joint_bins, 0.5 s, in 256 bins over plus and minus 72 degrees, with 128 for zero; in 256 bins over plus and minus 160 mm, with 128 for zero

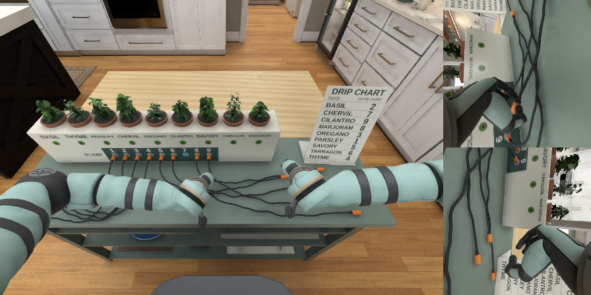R joints 64 61 -89 127 41 -102 88, 447 -236 898, 29 -57 -77, 89 45 0, 8, tips 15 25 91, 15 54 92, 5 37 62. L joints 59 36 -85 110 37 -96 75, 449 79 834, 35 45 -82, -75 66 4, 1, tips 14 -31 89, 17 -50 91, 6 -38 53. Torso joints 286. Base. Head 0 45. Camera 117 -1 1411, 65 0 -76, 0 -100 0

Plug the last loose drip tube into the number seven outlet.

128 128 128 128 128 128 128 27 128 128 128 128 128 128 128 128 128 141 151 119 125 119 195 84 0 128 128 128 128 128 128 128 128 128 128 128 128 128 128 128
